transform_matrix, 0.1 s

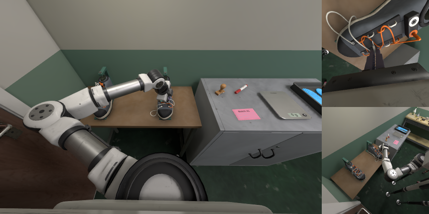R 710 -39 126, 35 -31 -88, 87 -23 43, 5. Base. Camera 246 1 604, 63 1 -77, 1 -100 0
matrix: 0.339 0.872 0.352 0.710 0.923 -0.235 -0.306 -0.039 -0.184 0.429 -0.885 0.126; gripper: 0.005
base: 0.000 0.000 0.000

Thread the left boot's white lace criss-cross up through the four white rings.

matrix: 0.331 0.874 0.355 0.712 0.926 -0.227 -0.303 -0.034 -0.184 0.429 -0.884 0.124; gripper: 0.000
